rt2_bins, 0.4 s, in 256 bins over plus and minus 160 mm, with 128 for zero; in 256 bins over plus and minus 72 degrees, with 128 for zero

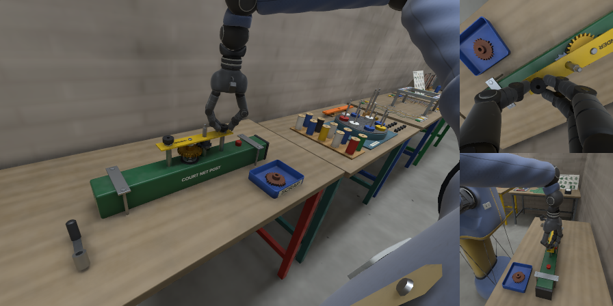R 680 -252 182, 0 0 -100, 55 83 0, 21, tips 0 -22 176, 15 22 178, -15 21 177. Camera 152 163 472, 65 -56 -51, -60 -79 11

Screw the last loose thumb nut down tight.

0 127 129 128 128 128 57 245 128 127 128 128 129 128 128 129 128
